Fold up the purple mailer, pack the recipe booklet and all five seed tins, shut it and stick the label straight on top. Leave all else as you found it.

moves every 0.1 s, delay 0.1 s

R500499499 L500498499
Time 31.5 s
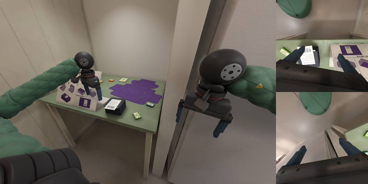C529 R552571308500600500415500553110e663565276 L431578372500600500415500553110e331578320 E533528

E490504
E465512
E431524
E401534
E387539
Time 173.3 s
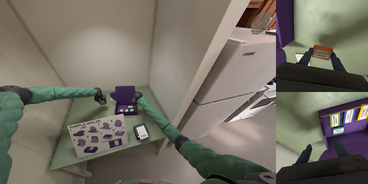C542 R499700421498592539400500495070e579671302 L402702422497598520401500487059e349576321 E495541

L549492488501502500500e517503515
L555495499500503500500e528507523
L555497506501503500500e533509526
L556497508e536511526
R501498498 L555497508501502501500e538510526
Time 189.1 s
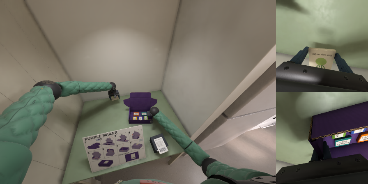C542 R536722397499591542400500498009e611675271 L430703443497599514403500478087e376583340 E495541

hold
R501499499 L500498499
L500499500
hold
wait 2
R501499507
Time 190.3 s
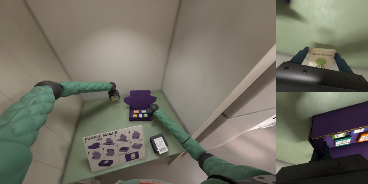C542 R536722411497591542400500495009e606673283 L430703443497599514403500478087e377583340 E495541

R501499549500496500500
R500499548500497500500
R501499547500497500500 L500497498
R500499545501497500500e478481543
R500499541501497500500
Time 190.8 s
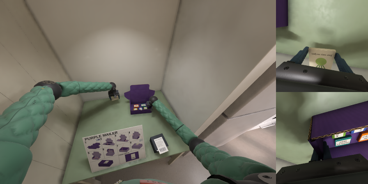C542 R536722437494591541401499487009e598665303 L430703443497599514403500478087e376583340 E495541

R501499538501497500500
R501498529
R500498522501499500500
R501498511
hold
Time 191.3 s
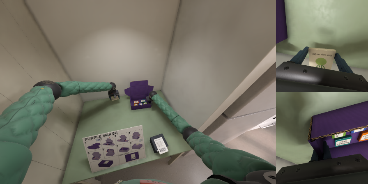C542 R536723453492591541401500483009e592659314 L430703442497599514403500478087e376583339 E495541

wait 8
R500497500
hold
hold
R500498499
R500498499500500500526 L503498496500501500500
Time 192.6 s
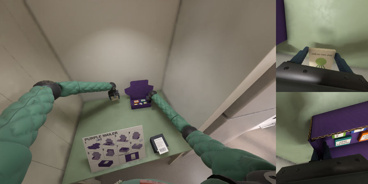C542 R536722453493591541401500483009e592659314 L430703442497599514403500478087e376583339 E495541

L514496479498504500500
L527494462497508500500
L535493455496510500500e502498502
R501495498 L538494460496509500500e510499506
R501479499 L547495476497507500500e524506512
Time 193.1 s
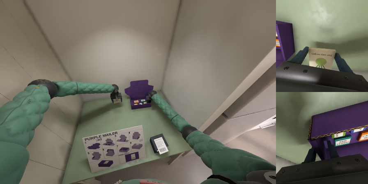C542 R536722453493591541401500483035e592659314 L444701426499600509400500491087e373579338 E495541

R501463500 L552497494499503500500e537511517
R504454500500499499500 L558498504501501500500e546513520
R508455498500497498500 L555498509e547513518
R516457496499494497500 L556497509502500500500e550514518
R523464494497492496500 L555497509502500500500e552513516
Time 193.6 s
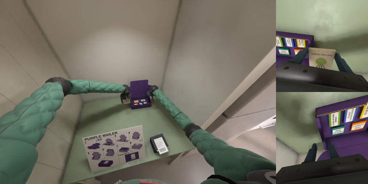C542 R539700452493591541402502478035e599655315 L472700427499600509400500493087e392582347 E495541

R517477496498494497500 L556497509502500500500e554514514
R506490498 L555498510502500500500e555516511
L549507510e556522508
L541516511e555528503
L523528509e546534498
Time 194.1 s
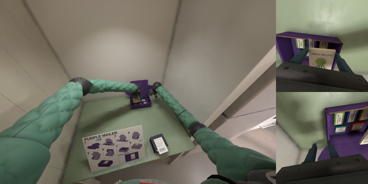C542 R543695452493592539404504473035e603653316 L499704434499599511400500494087e416588352 E495541

L507536505e536536494
L497532502e526533493
L497524501e524528493
L498518500500500500500e524523494
L498512499
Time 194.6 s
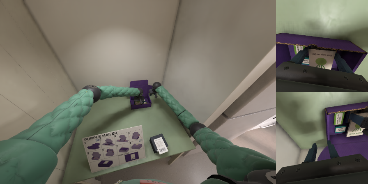C542 R543695452494592539404505473035e603653316 L502720436499599510400500494087e427600350 E495541

L498508499
L499505499
L499502499
hold
hold
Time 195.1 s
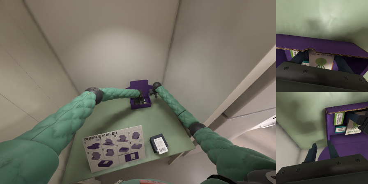C542 R543695452494592539404504473035e603653316 L501724436499599511400500494087e428602349 E495541

hold
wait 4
R498497499e487502505
Re475510500
Re466515497
Re463515496
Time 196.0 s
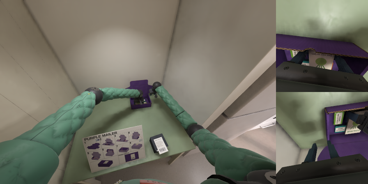C542 R543695452493592539404504473035e596657314 L501724436499599510400500494087e428602349 E495541

R499499498500500500500e462514497
Re461512498
Re461510499
Re460508500
Re460506501
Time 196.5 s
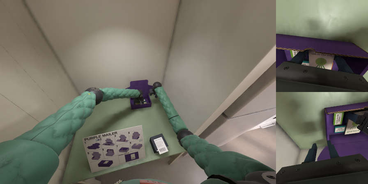C542 R543695452492592538404503473035e578666309 L501724436499599510400500493087e428602349 E495541

Re459504502
Re461502503
R499499499
hold
hold
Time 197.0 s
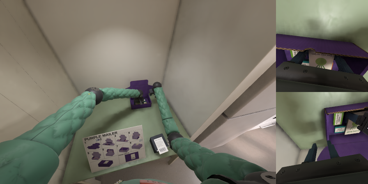C542 R544695452493592539404504473035e566668307 L502724436499599510400500494087e429602349 E495541

hold
L500498498500500500514
L499498498500500500511
L499498499
hold
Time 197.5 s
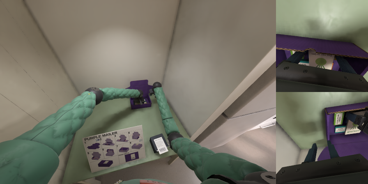C542 R543695452493592539404504473035e565668307 L502724436499599510400500493098e429602349 E495541

hold
hold
L499495498
L499478498
R500497499500499500500 L499457499e492480506
R502491500498494499500 L495446501500503500500e488472508
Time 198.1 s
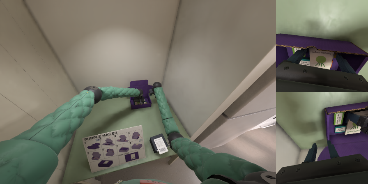C542 R543695452493592539404504473035e565668307 L502715436499599511400500494098e424596351 E495541

R505485502497487497500 L491448501499506500500e488475506
R507481504497483497500 L485459502498511501500
R508481505496482498500 L479472502497516501500
R507481505496482498500 L475481502497518501500
R507481505497482498500 L474484502497518501500
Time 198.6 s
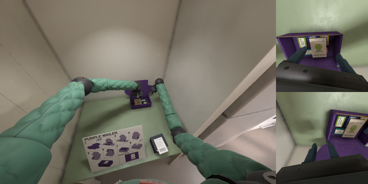C542 R547687455487595530416506446035e573662315 L493697438500600507401499516098e412585352 E495541

R506481504497482499500 L475486501497518501500
R507481504497483500500 L476487501497518500500e495500499
R507481503497483500500 L475486501498518499500
R507481504498482500500 L475485501498518498500
R506483505498482500500 L474486501499517497500
